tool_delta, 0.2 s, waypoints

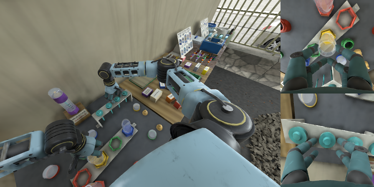R -175 510 405, 0 100 0, -50 0 -86, 49, tips 19 -33 131, 19 32 131, -19 32 131, -19 -33 131. L -213 492 80, 1 100 0, -100 1 -6, 34, tips 19 24 131, 19 -26 131, -19 -6 125, -19 6 125. Base. Camera 629, 0 76 65, 100 0 0

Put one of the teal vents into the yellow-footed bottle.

R500500502500500500493t500506500i500495500m500495500r500506500 L500500500500500500485t500488496i500521492m500504498r500496498 B500500500
